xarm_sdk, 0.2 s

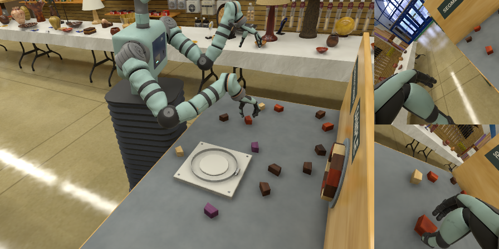R 540 -165 42, 0 0 -100, 95 30 0, 36, tips 13 15 104, 18 64 105, 4 63 105. L 520 210 238, 0 0 -100, -100 0 0, 81, tips 13 10 103, 18 -89 104, 3 -90 105. Base. Camera 551 -1176 676, -24 79 -56, 97 24 -8
right.set_servo_cartesian([540.0, -165.0, 41.9, 179.8, 0.1, 107.8])
right.set_gripper_position(384)
right.move_thumb(13.0, 14.6, 104.1)
right.move_index(17.7, 64.1, 105.1)
right.move_middle(3.5, 63.1, 105.4)
left.set_servo_cartesian([519.8, 209.8, 238.1, 179.8, 0.1, -90.0])
left.set_gripper_position(850)
left.move_thumb(12.8, 10.3, 103.3)
left.move_index(17.8, -89.0, 104.3)
left.move_middle(3.5, -89.5, 105.2)
base.move(0.0, 0.0, 0.0)

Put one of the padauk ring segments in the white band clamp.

right.set_servo_cartesian([539.4, -164.4, 28.6, 179.7, -0.2, 107.8])
right.set_gripper_position(168)
right.move_thumb(12.9, 24.7, 104.1)
right.move_index(17.7, 54.5, 105.1)
right.move_middle(3.5, 53.3, 104.7)
left.set_servo_cartesian([519.8, 209.8, 238.1, 179.8, 0.2, -90.0])
base.move(0.1, -0.2, 0.0)
